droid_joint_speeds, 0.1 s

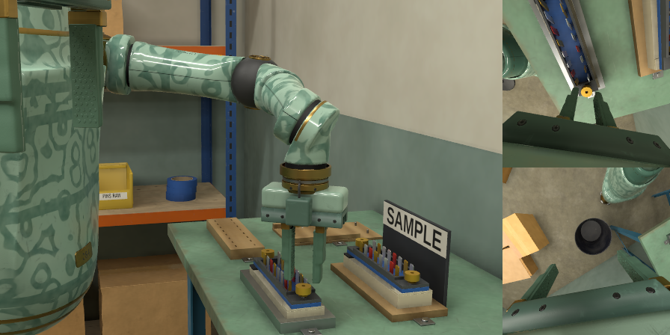R joints 19 136 -15 106 162 -94 29, 341 -482 337, 0 0 -100, 0 100 0, 110. L joints 92 6 -96 80 116 -99 6, 482 -22 78, 0 0 -100, 99 -17 0, 29. Torso joints 321. Base. Camera 528 -878 384, -14 97 -18, 99 14 1

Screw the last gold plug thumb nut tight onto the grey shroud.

[0.00, 0.00, 0.00, 0.00, 0.00, 0.00, 0.00, 0.00, 0.20, -0.04, -0.28, -0.05, 0.16, 0.27, 1.95, 0.74, 0.000, 0.000, 0.000, 0.00]
